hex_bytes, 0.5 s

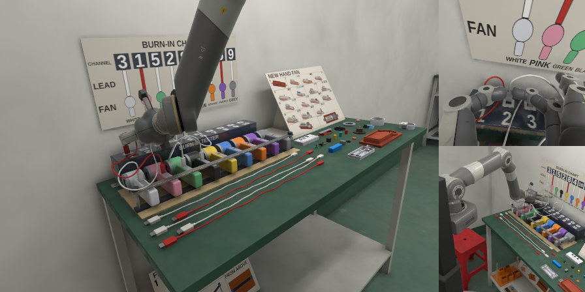R -259 206 761, -59 34 73, 76 -9 65, 8, tips 0 -21 159, 30 95 175, 0 10 161, -30 95 176. Base. Camera 341, -2 33 94, 100 7 0

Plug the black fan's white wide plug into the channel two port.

7F18098028348077EFFFF800800800800800800800800800800800800800800800
